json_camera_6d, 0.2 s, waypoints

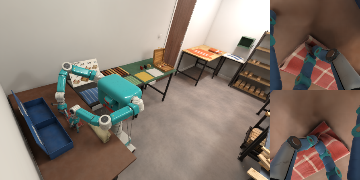R -712 226 1419, -15 81 57, 64 -37 68, 0, tips 0 -4 122, 83 0 119, 0 8 122, -75 0 121. L -559 331 1307, -30 77 56, -68 24 -69, 0, tips 0 2 124, 75 0 122, 0 -5 127, -83 0 119. Base. Camera 1116, 15 -81 -56
{"right": {"position": [-0.712, 0.226, 1.419], "rotation": [-0.758, -0.465, 0.457, 0.635, -0.368, 0.679], "gripper": 0.000, "thumb": [0.000, -0.004, 0.122], "index": [0.083, 0.000, 0.119], "middle": [0.000, 0.008, 0.122], "ring": [-0.075, 0.000, 0.121]}, "left": {"position": [-0.559, 0.331, 1.307], "rotation": [0.671, 0.586, -0.455, -0.680, 0.241, -0.693], "gripper": 0.000, "thumb": [0.000, 0.002, 0.124], "index": [0.075, 0.000, 0.122], "middle": [0.000, -0.005, 0.127], "ring": [-0.083, 0.000, 0.119]}, "base": [0.000, 0.000, 0.000]}

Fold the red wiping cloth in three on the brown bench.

{"right": {"position": [-0.715, 0.229, 1.418], "rotation": [-0.758, -0.466, 0.457, 0.635, -0.365, 0.681], "gripper": 0.000, "thumb": [0.000, 0.023, 0.098], "index": [0.085, 0.000, 0.117], "middle": [0.000, -0.031, 0.085], "ring": [-0.075, 0.000, 0.122]}, "left": {"position": [-0.562, 0.335, 1.306], "rotation": [0.673, 0.578, -0.462, -0.679, 0.235, -0.696], "gripper": 0.000, "thumb": [0.000, -0.026, 0.100], "index": [0.075, 0.000, 0.121], "middle": [0.000, 0.043, 0.085], "ring": [-0.085, 0.000, 0.117]}, "base": [0.000, 0.000, 0.000]}
